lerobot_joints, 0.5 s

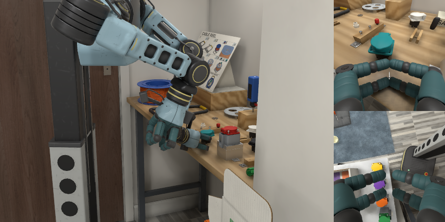R joints 40 97 -70 134 -95 89 116, 202 -375 196, -43 -10 -90, -23 97 0, 9, tips 19 -13 109, 19 12 109, -19 13 109, -19 -13 109. L joints 57 -7 -143 76 -135 106 82, 341 160 18, 53 73 -44, 81 -59 0, 0, tips 19 6 109, 19 -6 109, -19 -6 109, -19 6 109. Torso joints 828. Base. Camera 293 -1351 575, -6 96 -28, 100 6 -1
{"right_j1.pos": 40.1, "right_j2.pos": 97.3, "right_j3.pos": -69.5, "right_j4.pos": 134.0, "right_j5.pos": -95.3, "right_j6.pos": 88.6, "right_j7.pos": 115.6, "right_grip.pos": 8, "right_thumb_x.pos": 18.6, "right_thumb_y.pos": -12.7, "right_thumb_z.pos": 108.6, "right_index_x.pos": 18.6, "right_index_y.pos": 12.1, "right_index_z.pos": 109.2, "right_middle_x.pos": -18.6, "right_middle_y.pos": 12.5, "right_middle_z.pos": 108.8, "right_ring_x.pos": -18.6, "right_ring_y.pos": -12.7, "right_ring_z.pos": 109.0, "left_j1.pos": 56.6, "left_j2.pos": -6.7, "left_j3.pos": -142.8, "left_j4.pos": 76.4, "left_j5.pos": -135.0, "left_j6.pos": 106.0, "left_j7.pos": 82.3, "left_grip.pos": 0, "left_thumb_x.pos": 18.6, "left_thumb_y.pos": 6.4, "left_thumb_z.pos": 108.8, "left_index_x.pos": 18.6, "left_index_y.pos": -6.2, "left_index_z.pos": 109.0, "left_middle_x.pos": -18.6, "left_middle_y.pos": -6.4, "left_middle_z.pos": 109.0, "left_ring_x.pos": -18.6, "left_ring_y.pos": 6.2, "left_ring_z.pos": 109.0, "t1.pos": 828.1, "forward.pos": 0.0, "left.pos": 0.0, "turn_left.pos": 0.0}

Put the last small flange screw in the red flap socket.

{"right_j1.pos": 40.1, "right_j2.pos": 97.3, "right_j3.pos": -69.5, "right_j4.pos": 134.0, "right_j5.pos": -95.3, "right_j6.pos": 88.6, "right_j7.pos": 115.6, "right_grip.pos": 8, "right_thumb_x.pos": 18.6, "right_thumb_y.pos": -12.7, "right_thumb_z.pos": 108.5, "right_index_x.pos": 18.6, "right_index_y.pos": 12.6, "right_index_z.pos": 108.9, "right_middle_x.pos": -18.6, "right_middle_y.pos": 12.6, "right_middle_z.pos": 108.7, "right_ring_x.pos": -18.6, "right_ring_y.pos": -12.7, "right_ring_z.pos": 108.9, "left_j1.pos": 59.1, "left_j2.pos": -5.8, "left_j3.pos": -141.7, "left_j4.pos": 81.0, "left_j5.pos": -134.2, "left_j6.pos": 108.0, "left_j7.pos": 83.2, "left_grip.pos": 0, "left_thumb_x.pos": 18.6, "left_thumb_y.pos": 5.0, "left_thumb_z.pos": 107.7, "left_index_x.pos": 18.6, "left_index_y.pos": -5.2, "left_index_z.pos": 107.0, "left_middle_x.pos": -18.6, "left_middle_y.pos": -4.9, "left_middle_z.pos": 107.5, "left_ring_x.pos": -18.6, "left_ring_y.pos": 4.7, "left_ring_z.pos": 107.5, "t1.pos": 828.1, "forward.pos": 0.0, "left.pos": 0.1, "turn_left.pos": 0.0}
